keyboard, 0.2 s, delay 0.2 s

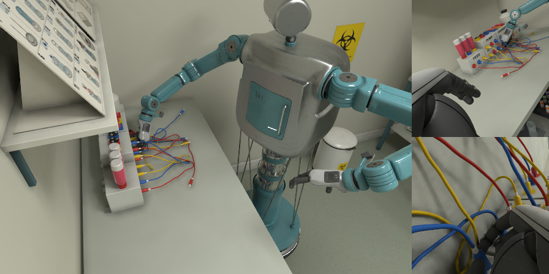R -333 945 1073, -54 84 3, 21 17 -96, 1, tips 17 35 106, 20 58 108, 6 45 62. L 334 727 627, -9 92 37, 98 15 -15, 96, tips 15 12 123, 21 -106 124, 4 -106 125. Base. Camera 978, 0 64 77, 100 0 0

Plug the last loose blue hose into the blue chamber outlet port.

R> a1 f1 s1 i1 q1 l2 x1
